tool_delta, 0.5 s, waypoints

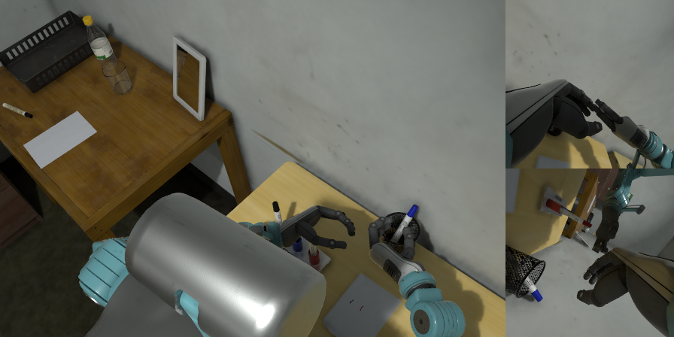R 158 910 525, 36 25 90, -90 -13 40, 24, tips 15 27 125, 21 66 125, 4 66 125. L 51 903 514, 85 0 -53, -53 0 -85, 23, tips 15 -27 124, 21 -66 125, 4 -66 125. Base. Camera 1836, -12 78 62, 99 16 0

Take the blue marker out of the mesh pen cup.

R546474593505531519501t500500500i500500500m500501500 L501461504553500500499t500500500i500500500m500500500 B500500500
